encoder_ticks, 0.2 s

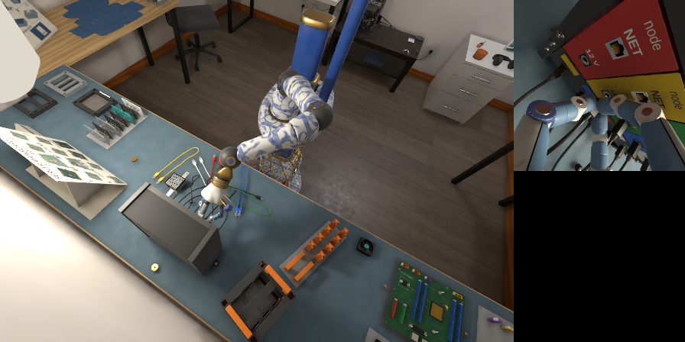R joints -42 68 -74 94 108 45 -2, 736 -29 131, 69 -6 -72, 28 -89 35, 6, tips 0 -12 145, 5 3 143, -12 7 146. Torso joints 514. Base. Camera 937 221 953, -49 -18 -85, -45 89 7
1568,2821,1206,3118,3281,2558,2021,6,0,-12,145,5,3,143,-12,7,146,514,0,0,2048

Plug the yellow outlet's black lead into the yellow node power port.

1570,2822,1207,3115,3284,2558,2016,0,0,-7,143,4,3,143,-7,1,143,514,0,0,2048
